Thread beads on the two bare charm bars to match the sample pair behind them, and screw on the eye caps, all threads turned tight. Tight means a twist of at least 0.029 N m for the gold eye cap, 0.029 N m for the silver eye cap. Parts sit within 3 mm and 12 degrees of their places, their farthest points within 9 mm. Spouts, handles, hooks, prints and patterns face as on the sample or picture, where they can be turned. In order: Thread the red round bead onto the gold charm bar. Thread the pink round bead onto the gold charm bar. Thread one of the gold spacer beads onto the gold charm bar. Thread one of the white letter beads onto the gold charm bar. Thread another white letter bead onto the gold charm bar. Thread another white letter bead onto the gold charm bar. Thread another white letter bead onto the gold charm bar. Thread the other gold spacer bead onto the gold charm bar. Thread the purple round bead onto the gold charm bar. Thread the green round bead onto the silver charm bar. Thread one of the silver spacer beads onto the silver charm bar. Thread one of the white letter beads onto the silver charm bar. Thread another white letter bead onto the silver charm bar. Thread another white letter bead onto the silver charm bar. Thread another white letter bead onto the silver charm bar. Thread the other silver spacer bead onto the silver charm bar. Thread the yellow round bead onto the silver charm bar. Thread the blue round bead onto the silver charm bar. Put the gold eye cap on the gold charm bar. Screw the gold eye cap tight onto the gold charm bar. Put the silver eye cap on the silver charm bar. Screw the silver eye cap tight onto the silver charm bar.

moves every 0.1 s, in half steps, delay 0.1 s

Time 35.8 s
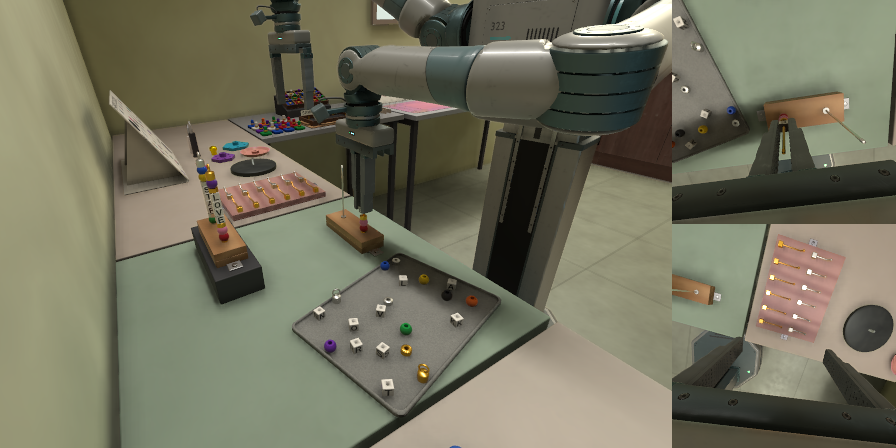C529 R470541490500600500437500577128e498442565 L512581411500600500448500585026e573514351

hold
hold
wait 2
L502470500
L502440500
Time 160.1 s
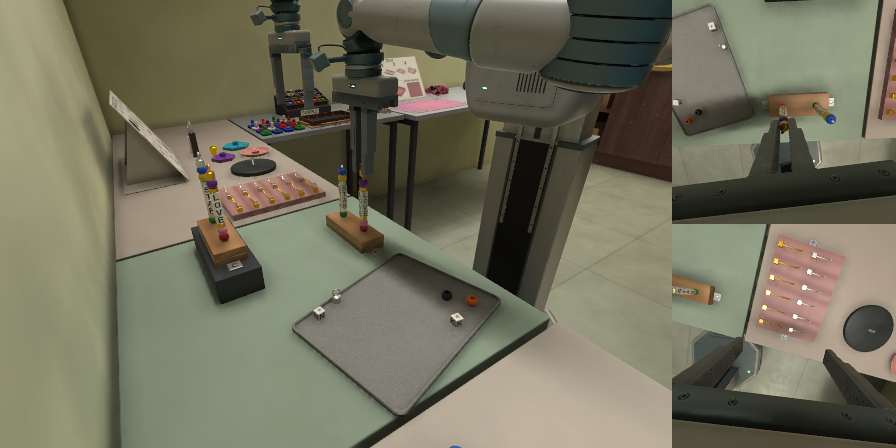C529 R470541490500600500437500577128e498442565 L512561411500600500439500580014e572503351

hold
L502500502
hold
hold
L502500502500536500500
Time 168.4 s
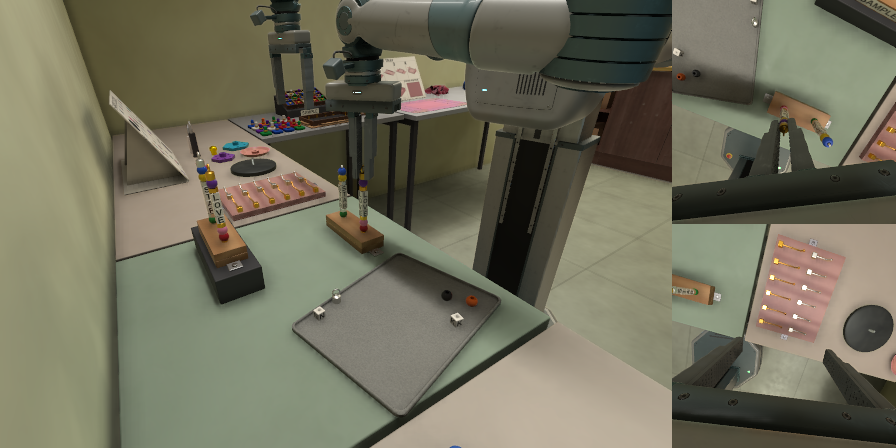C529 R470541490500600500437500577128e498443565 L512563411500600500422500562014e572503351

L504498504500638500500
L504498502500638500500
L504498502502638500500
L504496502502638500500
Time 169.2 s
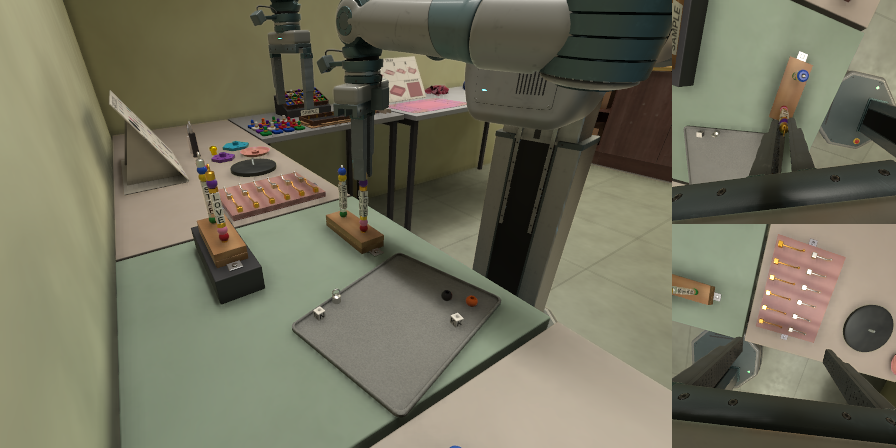C529 R470541490500600500437500577128e498443565 L512563411500600500557500582014e572502351

L504496502500504500500
hold
hold
L504496502500500500510
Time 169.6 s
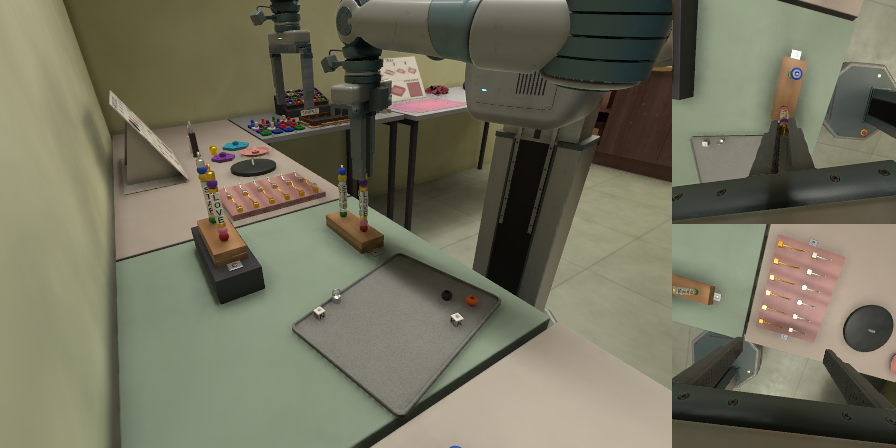C529 R470541490500600500437500577128e498443565 L512563411500600500560500580014e572502351

L504496500500500500507
hold
hold
L502500500500492500500
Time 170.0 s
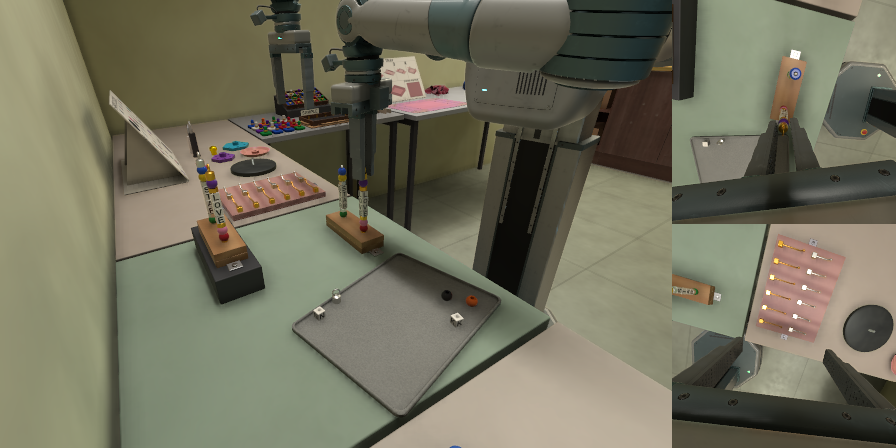C529 R471540490500600500437500577128e498443565 L512562411500600500561500579021e572502351

L502500500500454500500
L502500500500412500500
L504498500500380500500
L504498500500368500500
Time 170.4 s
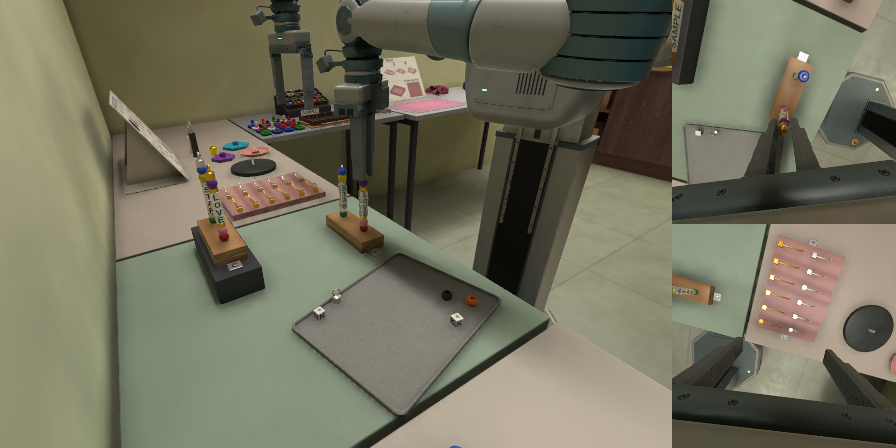C529 R470541490500600500437500577128e498443565 L512563411500600500523500597021e572502351

L504498500500366502500
L502498500500366502500
L502498500500366500500
L502498500500366500500
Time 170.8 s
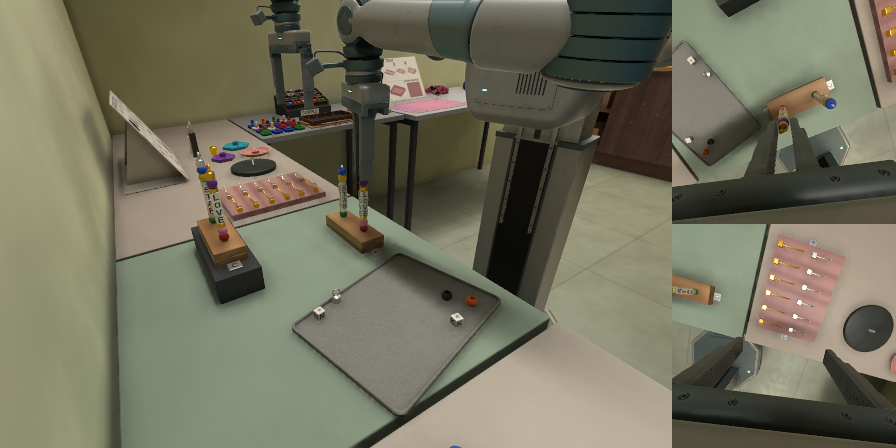C529 R470541490500600500437500577128e498443565 L512563411500600500445500584021e572503351

L504498500500366500500
L504498500500366500500
L504498500502366500500
L502498500502366500500
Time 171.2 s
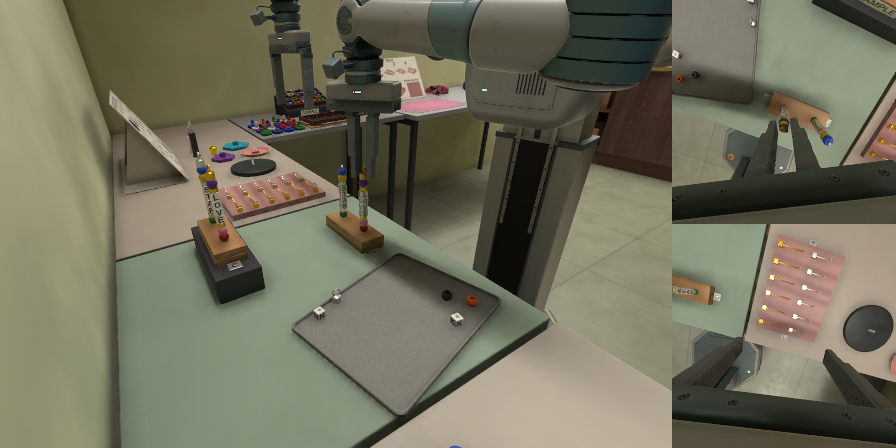C529 R470541490500600500437500577128e498443565 L512563411500600500404500528021e572503351

L502498500500364500500
L502498500500364500500
L502498502500366500500
L502498502500366502500
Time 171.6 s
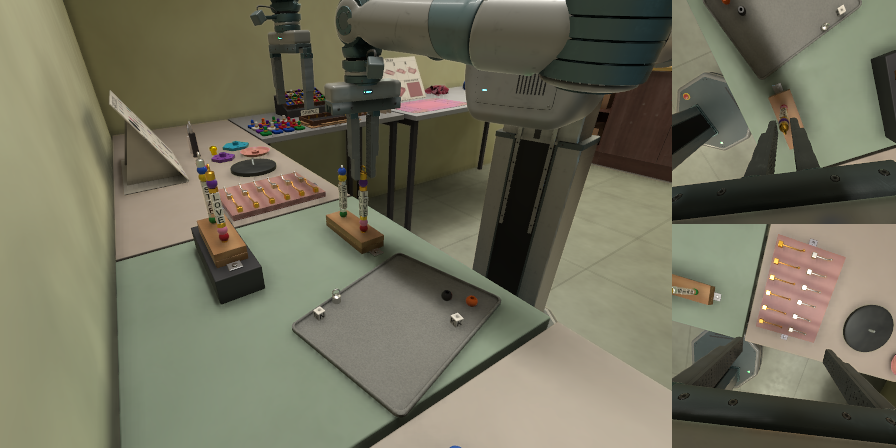C529 R470541490500600500437500577128e498443565 L512563411500600500414500449021e572503351

L504498500500366500500
L504498500500366500500
L504498500500366500500
L502498500500366500500
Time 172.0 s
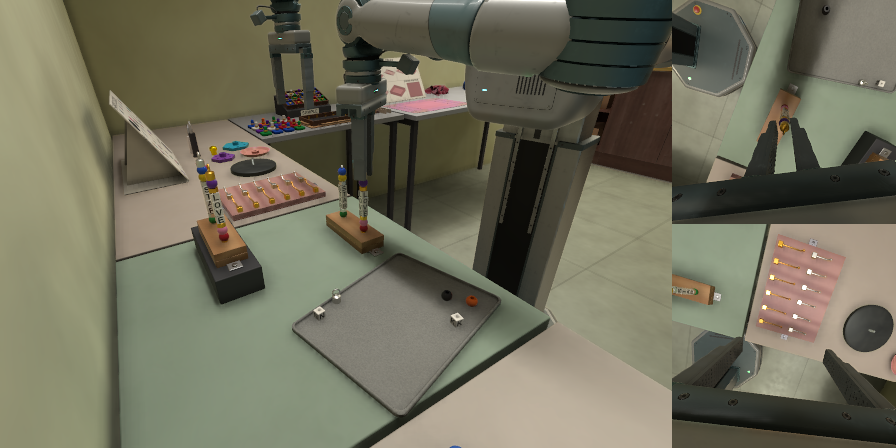C529 R470541490500600500437500577128e498443565 L512563411500600501487500401021e572504351

L502498500500366500500
L502498500500364500500
L502498500500364500500
L504498500500366500500
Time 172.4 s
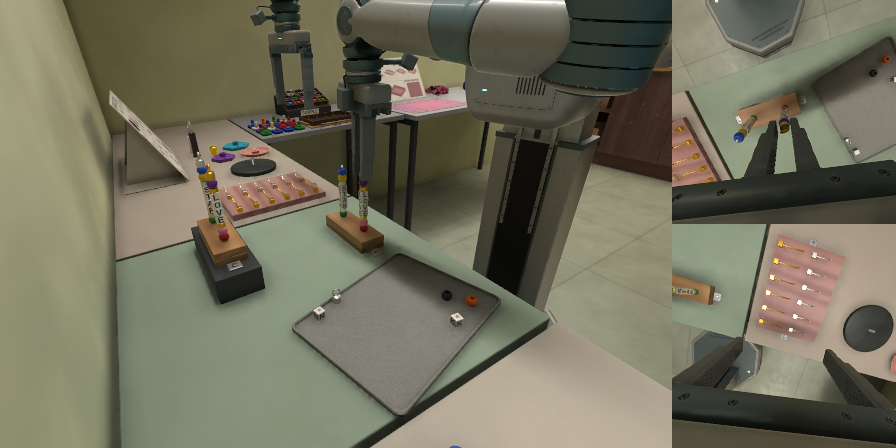C529 R470541490500600500437500577128e498443565 L512563411500600500555501417021e572504351

L504498500500366500500
L504498500500366500500
L502498500500366500500
L502498500500370500500
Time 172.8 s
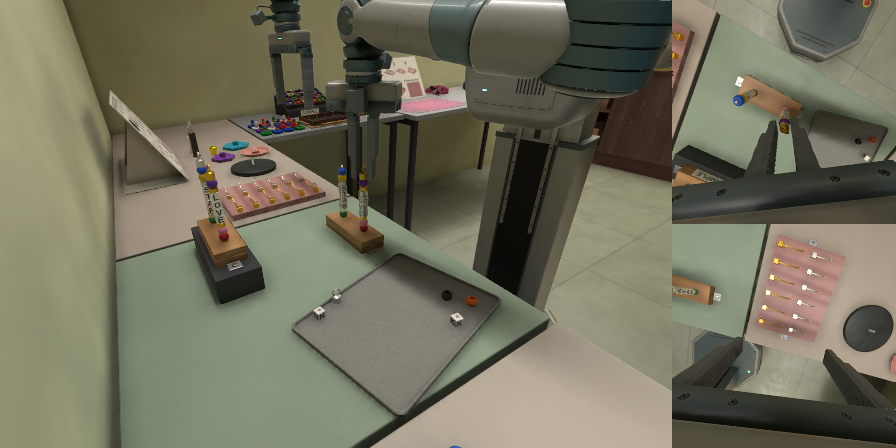C529 R470541490500600500437500577128e498443565 L512563411499600500600501492021e572504351

L502498500500398500500
L504500500500430500500
L504500500500462500500
hold
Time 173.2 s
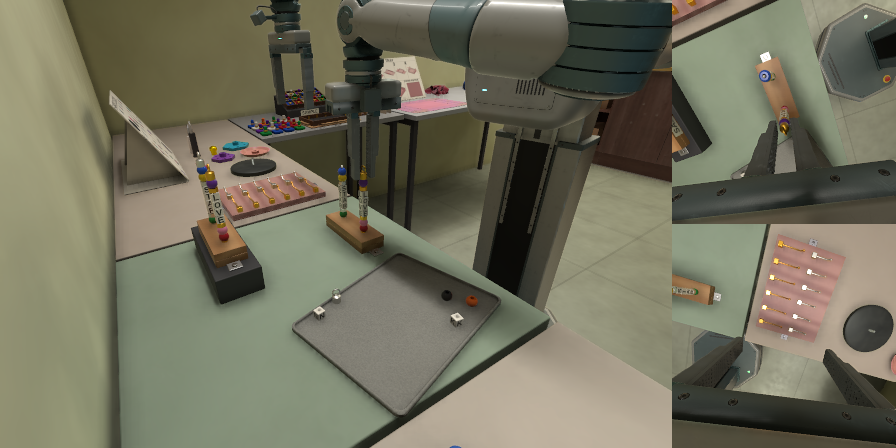C529 R470541490500600500437500577128e498443565 L512563411499600500591500541021e572505351

hold
L502498500500500500487
hold
hold
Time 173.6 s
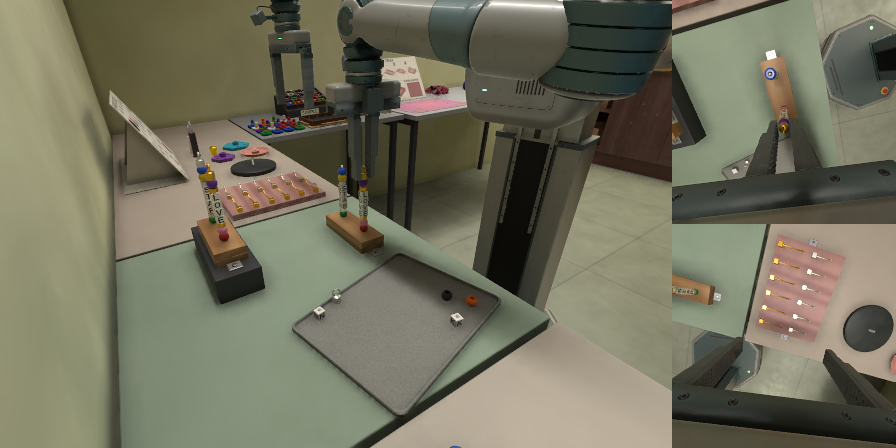C529 R470541490500600500437500577128e498443565 L512563411500600500590500543014e572505351

hold
L504498500500508500500
L504498500500546500500
L504498500500590500500
L504498500500622500500
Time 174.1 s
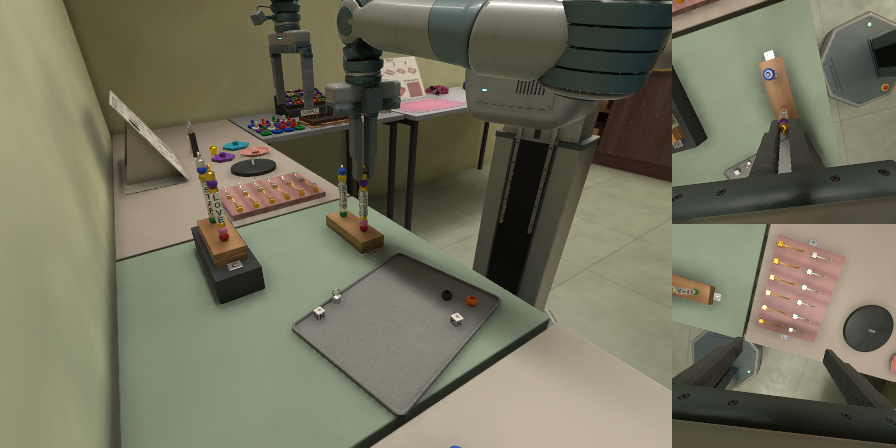C529 R470541490500600500437500577128e498443565 L512563411500600500598500521014e572505351

L502498500500634500500
L502498500500636500500
L502498502500636500500
L502498502500636502500
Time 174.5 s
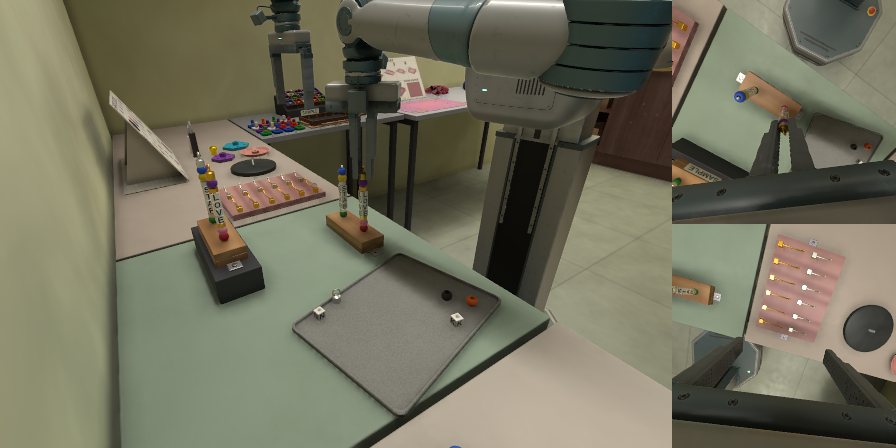C529 R470541490500600500437500577128e498443565 L512563411500600500582500443014e572504351

L502498500500638502500
L502498500500638502500
L502498502500638500500
L502498502500638500500
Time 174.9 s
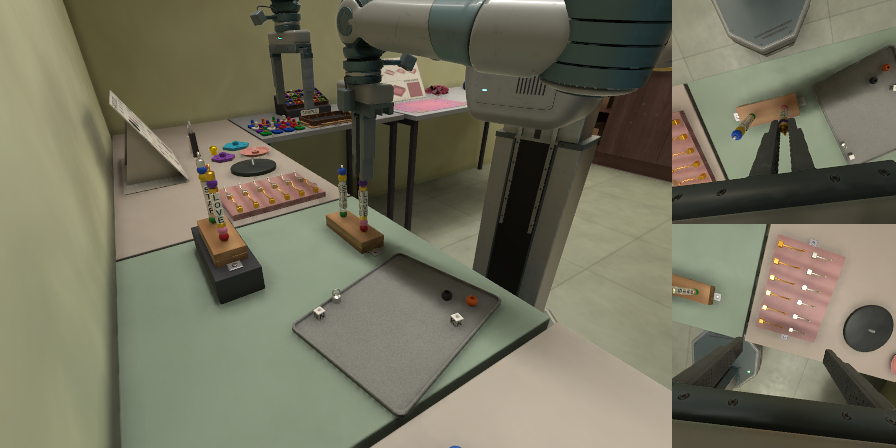C529 R470541490500600500437500577128e498443565 L512563411500600500524500403014e572504351

L502498502500638500500
L502498502502638500500
L502498502502636500500
L502496502502636502500
